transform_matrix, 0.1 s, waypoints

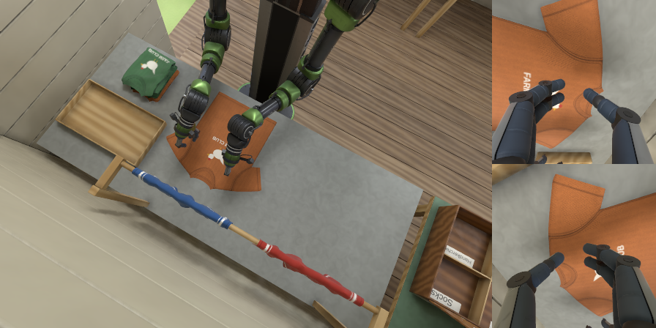R 571 -101 115, 12 0 -99, -98 19 -12, 29, tips 0 -24 146, 12 22 146, -12 22 147. L 571 113 114, 12 0 -99, 98 18 12, 27, tips 0 23 145, 12 -22 147, -12 -22 147. Base. Camera 781 250 1157, -23 -8 -97, -50 86 5
right matrix: -0.189 -0.975 0.117 0.571 -0.982 0.190 -0.003 -0.101 -0.019 -0.115 -0.993 0.115; gripper: 0.029; thumb: 0.000 -0.024 0.146; index: 0.012 0.022 0.146; middle: -0.012 0.022 0.147
left matrix: -0.177 0.977 0.118 0.571 0.984 0.178 -0.004 0.113 -0.025 0.116 -0.993 0.114; gripper: 0.027; thumb: 0.000 0.023 0.145; index: 0.012 -0.022 0.147; middle: -0.012 -0.022 0.147
base: 0.000 0.000 0.000

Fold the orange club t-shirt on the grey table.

right matrix: -0.275 -0.961 -0.001 0.622 -0.961 0.275 -0.005 -0.118 0.005 0.000 -1.000 0.068; gripper: 0.028; thumb: 0.000 -0.023 0.145; middle: -0.012 0.022 0.146
left matrix: -0.273 0.962 0.002 0.623 0.962 0.273 -0.003 0.130 -0.003 0.002 -1.000 0.068; thumb: 0.000 0.023 0.146
base: 0.000 0.001 0.001
